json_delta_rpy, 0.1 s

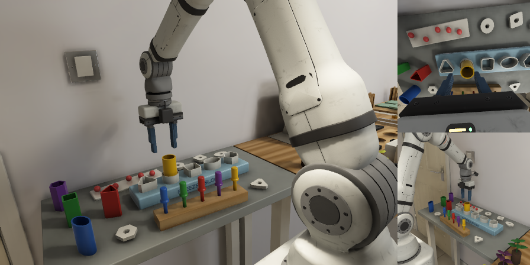R 549 27 146, 1 1 -100, -8 -100 -1, 50. Base. Camera -94 346 409, 78 -54 -31, -58 -81 -6

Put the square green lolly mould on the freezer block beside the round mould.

{"arm": {"position": {"x": 2.4, "y": 21.6, "z": 4.8}}}
